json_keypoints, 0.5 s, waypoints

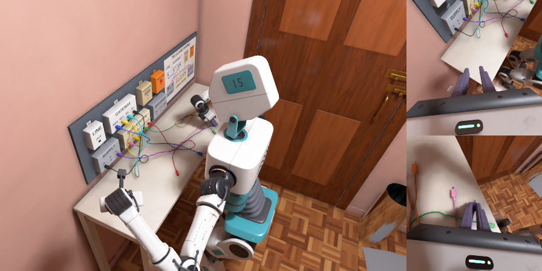R 317 -418 21, -27 -49 -83, -88 48 0, 12. L 330 419 234, 38 -45 -81, -77 -64 0, 31. Base. Camera -147 877 1117, 29 -70 -66, -90 -43 6
{"right": {"points": [349.2, -359.2, 120.5, 330.8, -426.0, 21.3, 302.9, -410.6, 21.2]}, "left": {"points": [284.8, 473.1, 330.7, 310.5, 402.7, 233.6, 349.5, 435.3, 233.6]}, "base": [0.0, 0.0, 0.000]}

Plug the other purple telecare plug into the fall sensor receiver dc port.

{"right": {"points": [353.4, -349.3, 169.3, 335.9, -415.5, 70.2, 317.5, -407.7, 70.3]}}
